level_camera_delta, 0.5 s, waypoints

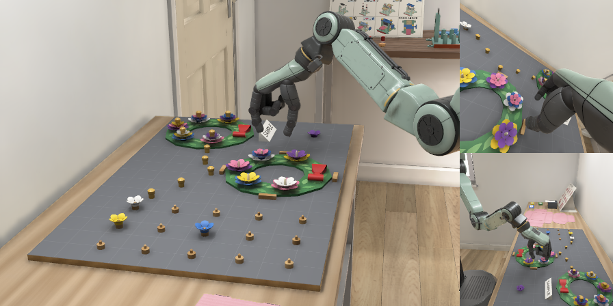R 87 467 1407, -3 100 1, -92 -3 39, 29, tips 19 22 149, 20 89 150, 8 52 89, -13 48 79. Camera 550, -1 35 94, 100 3 0

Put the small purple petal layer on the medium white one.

R584501601501566500500t500501500i500500500m500500500r500500500
